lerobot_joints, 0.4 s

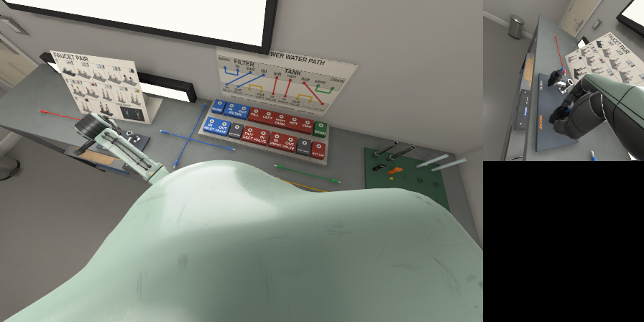R joints -35 31 91 -7 -84 8, 639 387 989, 1 0 -100, 91 42 1, 16, tips 19 32 149, 20 82 150, 8 54 76, -13 51 68. Torso joints 684. Base. Camera 86 -20 1641, 38 -14 -91, -34 -94 0
{"j1.pos": -35.1, "j2.pos": 31.1, "j3.pos": 90.5, "j4.pos": -6.6, "j5.pos": -84.5, "j6.pos": 8.4, "grip.pos": 14, "thumb_x.pos": 19.0, "thumb_y.pos": 32.3, "thumb_z.pos": 148.9, "index_x.pos": 20.0, "index_y.pos": 81.6, "index_z.pos": 150.1, "middle_x.pos": 8.0, "middle_y.pos": 53.7, "middle_z.pos": 76.0, "ring_x.pos": -13.5, "ring_y.pos": 50.9, "ring_z.pos": 67.9, "t1.pos": 684.3, "forward.pos": 0.0, "left.pos": 0.0, "turn_left.pos": 0.0}

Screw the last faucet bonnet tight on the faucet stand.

{"j1.pos": -35.2, "j2.pos": 31.1, "j3.pos": 90.6, "j4.pos": -6.6, "j5.pos": -84.4, "j6.pos": 8.4, "grip.pos": 14, "thumb_x.pos": 2.0, "thumb_y.pos": 33.5, "thumb_z.pos": 148.7, "index_x.pos": 36.2, "index_y.pos": 80.4, "index_z.pos": 149.9, "middle_x.pos": 8.0, "middle_y.pos": 53.7, "middle_z.pos": 80.0, "ring_x.pos": -13.5, "ring_y.pos": 49.8, "ring_z.pos": 71.9, "t1.pos": 684.4, "forward.pos": -0.1, "left.pos": 0.0, "turn_left.pos": 0.0}
